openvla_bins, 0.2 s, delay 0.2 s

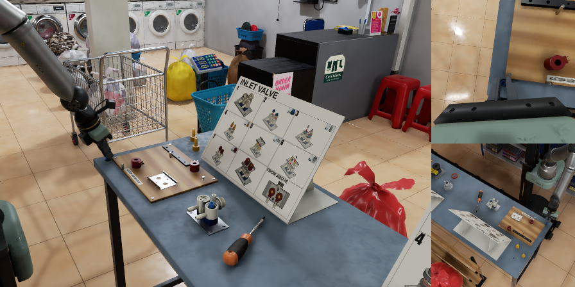R -351 33 1235, 24 72 65, 72 32 -62, 12. Base. Camera 582, 3 -90 -43

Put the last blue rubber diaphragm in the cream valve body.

131 116 120 128 129 129 15 128 128 128
